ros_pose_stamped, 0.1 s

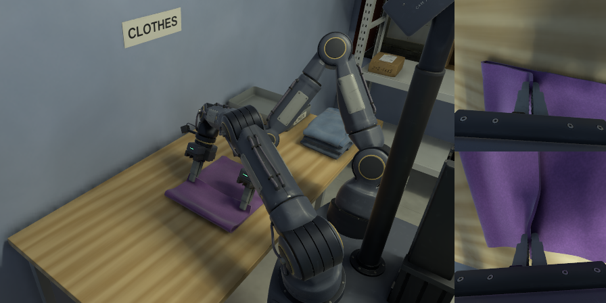R 361 -8 26, 2 41 -91, -4 -91 -41, 4. L 576 -17 27, 2 42 -91, -4 -91 -42, 4. Base. Camera -135 801 842, 48 -68 -55, -80 -59 3
right_pose: {position: {x: 0.3614, y: -0.0075, z: 0.0265}, orientation: {x: -0.977, y: 0.021, z: -0.004, w: 0.212}}
right_gripper: {position: 0.0041}
left_pose: {position: {x: 0.5762, y: -0.0167, z: 0.0268}, orientation: {x: -0.976, y: 0.020, z: -0.005, w: 0.215}}
left_gripper: {position: 0.0035}
base: {forward: 0.0000, left: 0.0000, turn_left: 0.000}

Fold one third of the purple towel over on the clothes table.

right_pose: {position: {x: 0.3606, y: -0.0103, z: 0.0259}, orientation: {x: -0.977, y: 0.021, z: -0.004, w: 0.212}}
right_gripper: {position: 0.0063}
left_pose: {position: {x: 0.5764, y: -0.0183, z: 0.0270}, orientation: {x: -0.977, y: 0.020, z: -0.005, w: 0.214}}
left_gripper: {position: 0.0000}
base: {forward: 0.0000, left: 0.0003, turn_left: 0.000}
